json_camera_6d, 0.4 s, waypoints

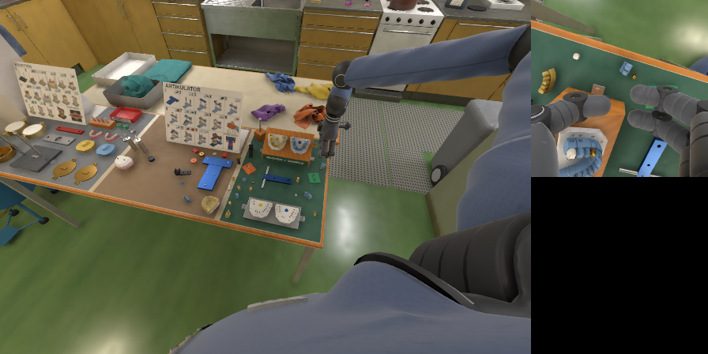R 266 -121 997, -1 61 79, 0 79 -61, 19, tips 0 -21 158, 15 21 160, -15 21 160. Base. Head -20 52. Camera 816, 0 -61 -79
{"arm": {"position": [0.266, -0.121, 0.997], "rotation": [1.000, 0.006, 0.003, -0.002, 0.791, -0.611], "gripper": 0.019, "thumb": [0.000, -0.021, 0.158], "index": [0.015, 0.021, 0.160], "middle": [-0.015, 0.021, 0.160]}, "base": [0.000, 0.000, 0.000], "head": [-0.349, 0.906]}

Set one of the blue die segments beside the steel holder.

{"arm": {"position": [0.287, -0.086, 1.022], "rotation": [0.999, -0.028, 0.031, 0.041, 0.790, -0.611], "gripper": 0.015, "thumb": [0.000, -0.019, 0.156], "index": [0.015, 0.017, 0.159], "middle": [-0.015, 0.017, 0.159]}, "base": [0.000, 0.000, 0.001], "head": [-0.349, 0.907]}
